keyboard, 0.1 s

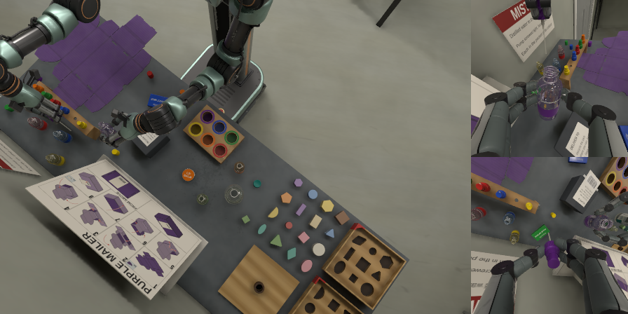R -555 981 291, 20 95 -24, 95 -24 -18, 12, tips 0 -14 144, 12 15 146, -12 16 147. L -403 1048 263, -83 56 -1, 19 29 94, 30, tips 0 24 144, 12 -24 146, -12 -24 146. Base. Camera 1303, 0 99 17, 100 0 0

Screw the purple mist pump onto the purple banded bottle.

R> d7 r8 s6 k1 e3 l2 x12 middle 0 -1 -1 L> x15
